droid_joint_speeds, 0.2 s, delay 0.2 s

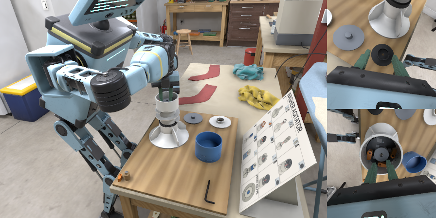R joints 120 30 -86 115 -85 95 -26, 422 -94 981, 0 -1 -100, 94 35 0, 27. L joints 84 63 -90 133 -124 35 4, 371 118 825, 23 -66 -72, -95 -33 0, 62. Torso joints 410. Camera 698 -890 1443, -29 81 -51, 95 31 -5

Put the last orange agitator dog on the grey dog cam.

[0.07, 0.11, 0.06, 0.07, 0.10, 0.06, 0.15, 0.76, 0.00, 0.00, 0.00, 0.00, 0.00, 0.00, 0.00, 0.44, 0.000]
